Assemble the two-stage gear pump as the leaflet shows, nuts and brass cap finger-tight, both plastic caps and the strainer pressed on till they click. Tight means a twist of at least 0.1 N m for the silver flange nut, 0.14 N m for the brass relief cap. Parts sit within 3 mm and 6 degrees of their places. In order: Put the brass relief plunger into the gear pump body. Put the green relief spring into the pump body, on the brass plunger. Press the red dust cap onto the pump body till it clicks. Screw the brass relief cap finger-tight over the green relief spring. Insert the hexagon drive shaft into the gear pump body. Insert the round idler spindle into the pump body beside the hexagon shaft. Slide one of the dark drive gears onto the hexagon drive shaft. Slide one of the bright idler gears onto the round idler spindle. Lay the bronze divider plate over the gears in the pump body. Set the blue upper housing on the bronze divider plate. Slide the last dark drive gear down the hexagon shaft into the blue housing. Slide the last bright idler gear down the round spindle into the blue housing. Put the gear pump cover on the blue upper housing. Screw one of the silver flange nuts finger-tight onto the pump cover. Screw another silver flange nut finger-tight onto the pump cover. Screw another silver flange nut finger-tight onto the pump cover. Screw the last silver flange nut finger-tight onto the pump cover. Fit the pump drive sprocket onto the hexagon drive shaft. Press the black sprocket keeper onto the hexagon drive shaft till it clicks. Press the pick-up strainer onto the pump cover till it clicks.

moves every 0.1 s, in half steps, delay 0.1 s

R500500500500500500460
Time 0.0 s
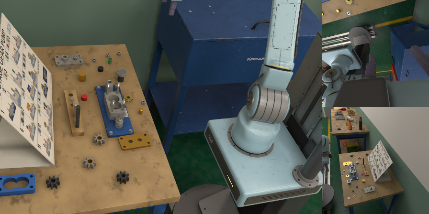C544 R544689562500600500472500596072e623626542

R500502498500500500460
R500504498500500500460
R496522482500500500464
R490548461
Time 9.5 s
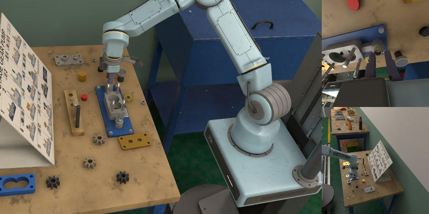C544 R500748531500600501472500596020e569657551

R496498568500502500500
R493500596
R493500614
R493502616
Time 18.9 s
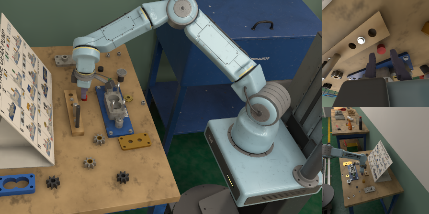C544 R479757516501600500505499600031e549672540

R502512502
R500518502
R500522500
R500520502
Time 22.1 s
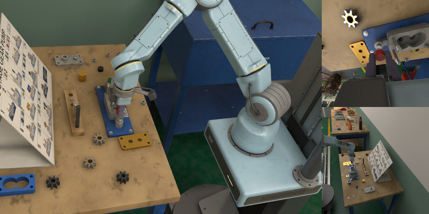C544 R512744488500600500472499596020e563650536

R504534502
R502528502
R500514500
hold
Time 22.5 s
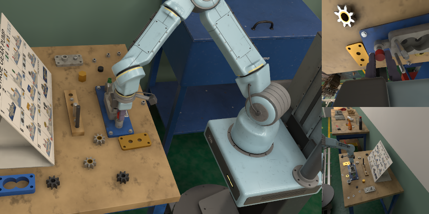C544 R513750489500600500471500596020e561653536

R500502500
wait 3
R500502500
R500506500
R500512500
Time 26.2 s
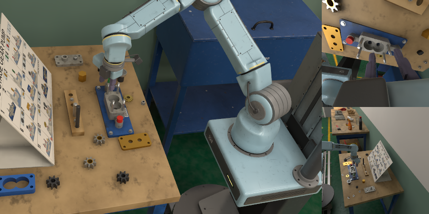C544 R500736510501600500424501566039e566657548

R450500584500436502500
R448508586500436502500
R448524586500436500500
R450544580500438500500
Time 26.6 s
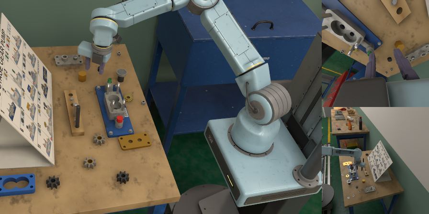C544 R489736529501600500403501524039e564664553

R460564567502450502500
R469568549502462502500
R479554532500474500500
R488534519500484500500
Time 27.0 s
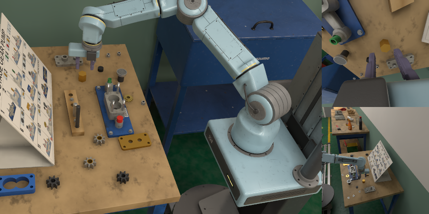C544 R480748544501600500401501486039e558677555

R495516510502492502500
R498506502
hold
hold
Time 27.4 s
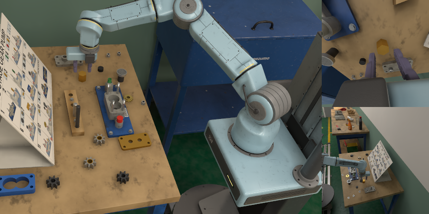C544 R479753546500600501402501478039e557681555

hold
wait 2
R500508502
R498516502500498500500
R498526500
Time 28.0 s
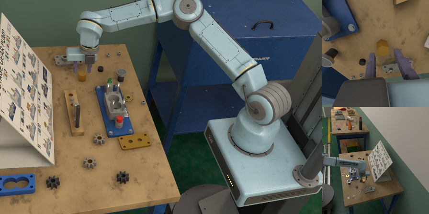C544 R479754546500600501402500478039e557681556

R500532498
R498528500
R496520500
R496510498
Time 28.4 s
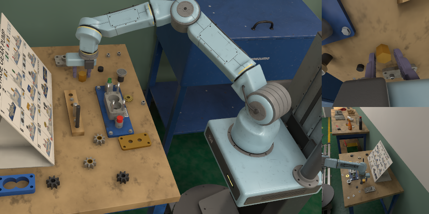C544 R478760546500600501403501477039e556685556

hold
hold
R500500500500500500461
hold
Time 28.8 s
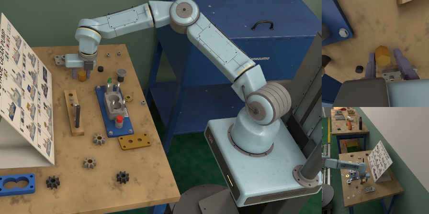C544 R478761546500600501403501477038e555686556

hold
hold
hold
hold
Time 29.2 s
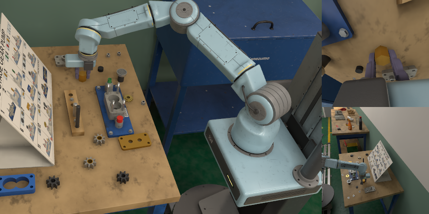C544 R478761546500600501403500477028e555686556

hold
hold
R502482500
R504460498500496500500
R515432493500478500500
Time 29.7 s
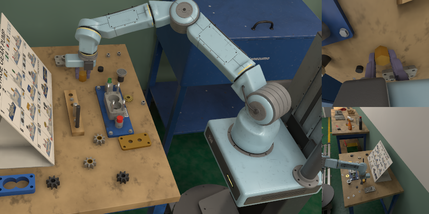C544 R478760546501600501403501477028e555685556

R529416487500458498500
R550420481500434500500
R563442472498414500500
R567470472498408498500
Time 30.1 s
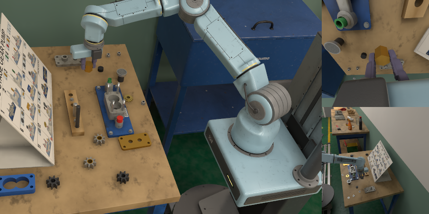C544 R484744543500600501414501449028e562673557

R563490474500412498500
R550500479500430500500
R536500483498450500500
R523504490498466498500
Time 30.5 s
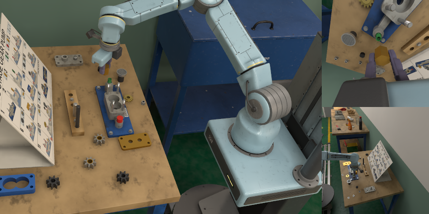C544 R497740538500600501460501408028e572666561

R513510495500480498500
R506524497500492500500
R504534498
R502528500
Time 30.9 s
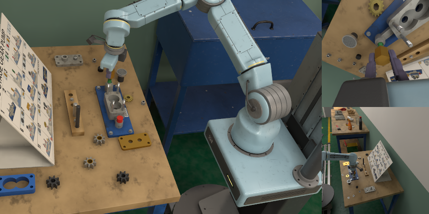C544 R501742536501600501476501403028e573666562

R500514500500498500500
hold
R500500500500500500500
hold
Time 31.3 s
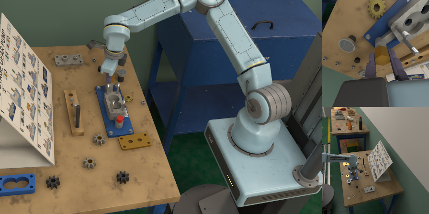C544 R501746536501600501477501403028e573668563

R500500500
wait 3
R500502500
R498504500
R498508500
R500510500
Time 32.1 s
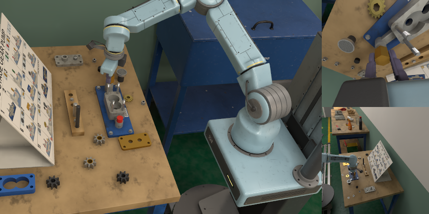C544 R501747536501600501477501403028e572669563

R500514500
R500514500500500502500
R500508500
hold
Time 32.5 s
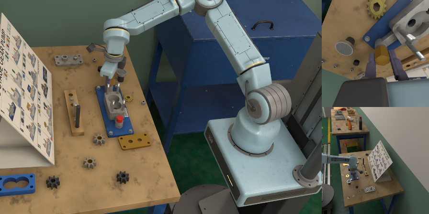C544 R501750536500600501477500403028e572670564

hold
R504502500500532500500
R506502499500566500500
R509502495500584500500
R509502495500590500500
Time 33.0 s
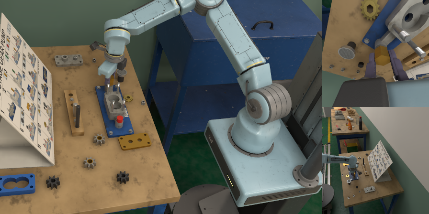C544 R501750536500600501461501408028e572670564

R507502493500594500500
R505502490500594500500
R505502490500594500500e498500498
R503502490500596500500
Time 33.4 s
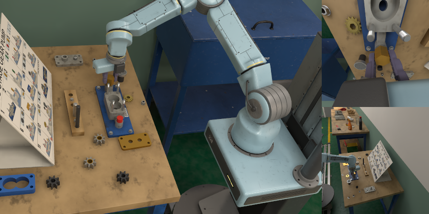C544 R503750534500600501409501460028e573668563

R501502488500598500500
R497502490500598500500
R495502489500598500500
R493502491500598500500
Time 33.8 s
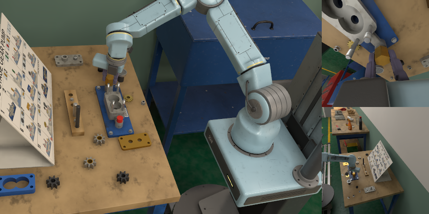C544 R503750532501600501405500530028e572667562

R493502491500598500500
R491502493500600500500
R488502495500600500500
R488502497500598500500
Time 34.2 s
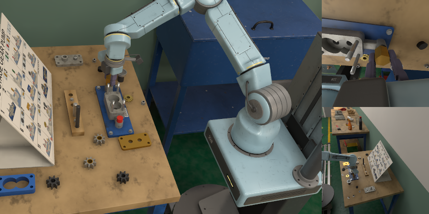C544 R502750530501600501450500586028e570666559

R490502499500590500500
R492502501500570500500
R494502501500548500510
R496502502500524500500
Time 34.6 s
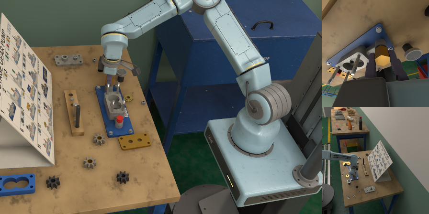C544 R500750529501600500512500599028e568665557

R498502502500508500500
hold
hold
R502500498500484500500
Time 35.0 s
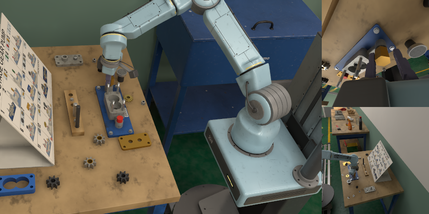C544 R499750529501600500524500597038e568665557

R505500492500462500500
R511500493500436500500
R514500497500414500500
R516500503500402500500
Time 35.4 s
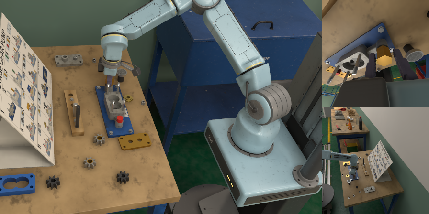C544 R500750528501600500497500600038e568665557

R514500505500402500500
R511500509500402500500
R511500513500402500500
R509500513500402500500
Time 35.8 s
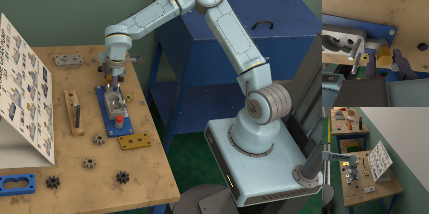C544 R503750530501600501431500572038e571666560

R507500515500402500500
R503500514500402500500
R501500516500404500500
R497500516500406500500
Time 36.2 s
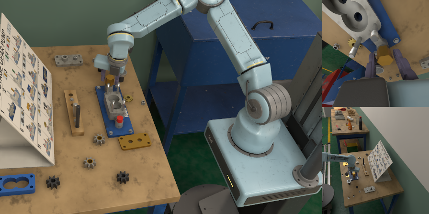C544 R505750532501600501400501507038e573667562

R495500516500406500500
R493500513500406500500
R491500511500408500500
R489500509500408500500
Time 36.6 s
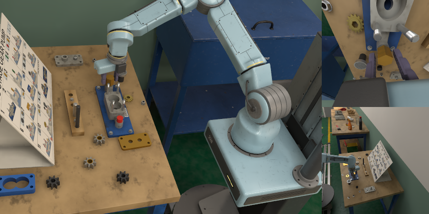C544 R504750536500600501420501440038e574668564

R487500505500414500500
R488500499500432500500
R490500495500456500462
R496500496500480500500
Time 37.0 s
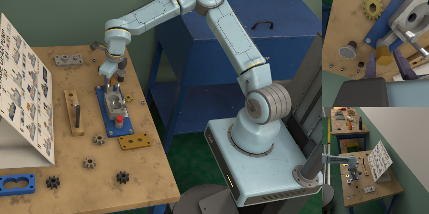C544 R501750537500600501463501407038e572670564

hold
hold
hold
hold
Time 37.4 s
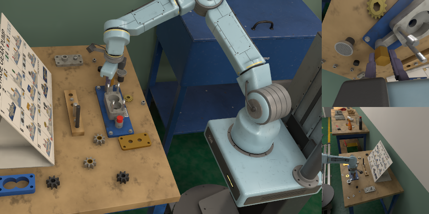C544 R501750536500600501477501403028e572670564

R500500500500512500500
R504500498500542500500
R506500497500570500500
R509500495500586500500e504498502
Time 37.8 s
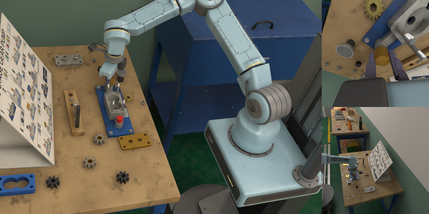C544 R501750536500600501464501407028e572670564

R509500493500592500500
R507500493500596500500
R505500490500596500500
R503500490500594500500
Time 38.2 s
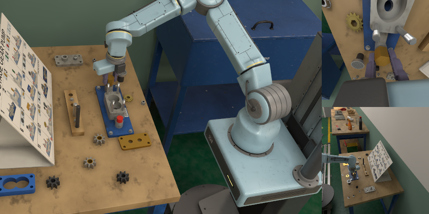C544 R503750534500600501413501450028e573669563

R501500490500594500500
R499500490500594500500
R497500490500596500500
R495500489500596500500
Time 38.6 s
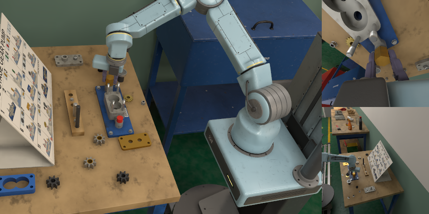C544 R503750532501600501402501518028e572667562

R493500491500596500500
R493500491500600500500
R491500493500600500500
R488500495500598500500
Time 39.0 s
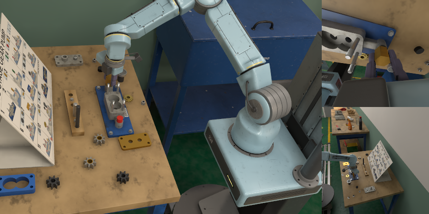C544 R502750530501600501439500579028e570666560

R488500497500600500500
R488500499500604500500
R488500503500604500500
R487500505500604500500
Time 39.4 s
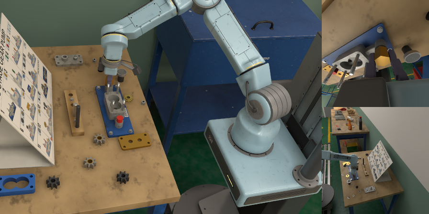C544 R500750529501600500510500600028e568665557

R489500507500604500500
R491500509500602500500
R493500509500604500500
R495500512500604500500
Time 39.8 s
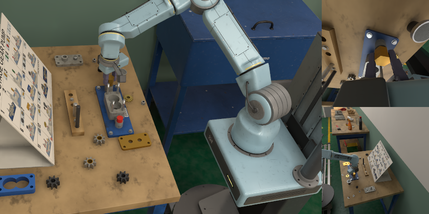C544 R497750530501600500577500564028e567664555

R497500512500604500500
R499500512500604500500
R501500512500602500500
R503500510500594500500e501482486
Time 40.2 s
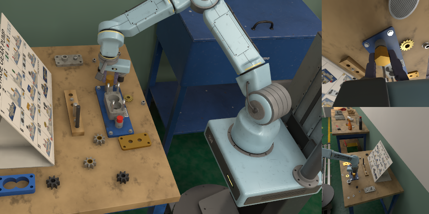C544 R496751533500600500600500491028e567663554

R503500508500582500500
R503500506500560500500
R502500504500536500500
R502500502500516500500
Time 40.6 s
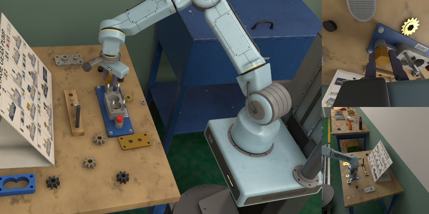C544 R497751535500600500577500436028e567659551

hold
R500500500
hold
R500500500500500500510
hold
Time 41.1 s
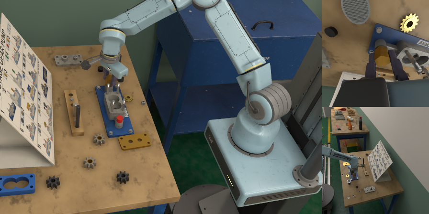C544 R497751535500600500572500431028e567659551

hold
hold
R498500500500492500500
R494500499500474500500
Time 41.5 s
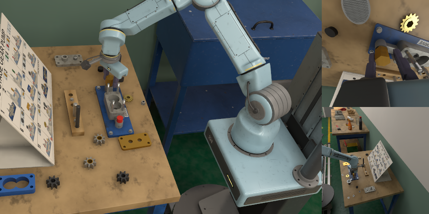C544 R497751535500600500572500431038e567659551

R490500499500450500500e495518512
R491500493500422498500e499542534
R493500487500404500500e500550538
R497500486500398500500e500532522
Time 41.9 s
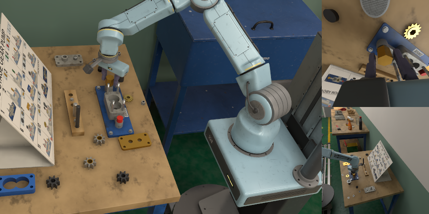C544 R496750534500600500592500462038e566664555

R502500482500396500500e497514508
R504500482500396500500
R505500486500398500500
R509500487500396500500
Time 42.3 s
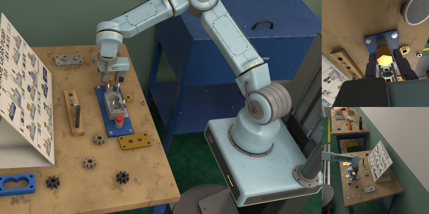C544 R496750531501600500593500537038e566668558

R513500487500396500500
R515500491500396500500
R514500495500398500500
R516500497500396500500
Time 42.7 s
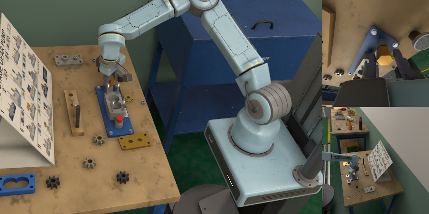C544 R498750529501600500549500587038e567669559

R518500500500396500500
R516500503500396500500
R513500507500400500500
R513500509500400500500
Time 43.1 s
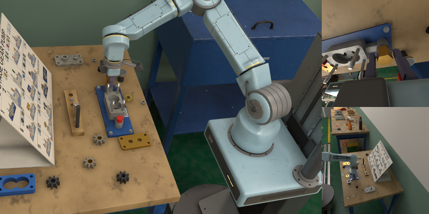C544 R502750529501600501465500594038e569668560

R511500511500402500500
R509500513500402500500
R507500515500402500500
R505500514498404500500
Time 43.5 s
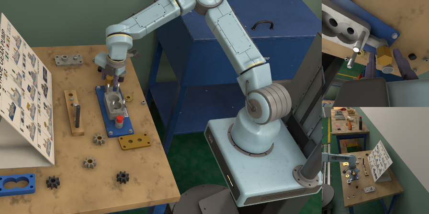C544 R504750530501600501415500553038e572668562

R501500514498406500500
R499500516500406500500
R495500516500406500500
R493500513500406500500
